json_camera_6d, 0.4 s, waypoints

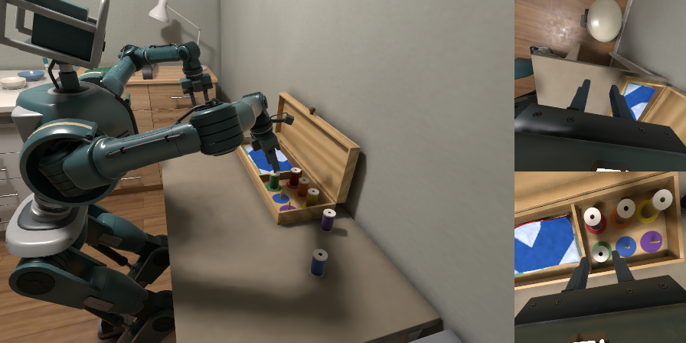R 50 -24 943, 28 77 57, 32 49 -81, 42. L -216 -248 1162, 12 83 55, 95 -26 19, 36. Base. Camera 1354, 5 -86 -51
{"right": {"position": [0.050, -0.024, 0.943], "rotation": [0.906, -0.410, 0.105, 0.316, 0.490, -0.812], "gripper": 0.042}, "left": {"position": [-0.216, -0.248, 1.162], "rotation": [-0.303, -0.495, 0.814, 0.946, -0.261, 0.193], "gripper": 0.036}, "base": [0.000, 0.000, 0.000]}

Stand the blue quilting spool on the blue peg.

{"right": {"position": [0.051, -0.022, 0.938], "rotation": [0.906, -0.410, 0.106, 0.316, 0.489, -0.813], "gripper": 0.045}, "left": {"position": [-0.216, -0.248, 1.162], "rotation": [-0.302, -0.495, 0.814, 0.946, -0.261, 0.193], "gripper": 0.036}, "base": [0.000, 0.000, 0.000]}
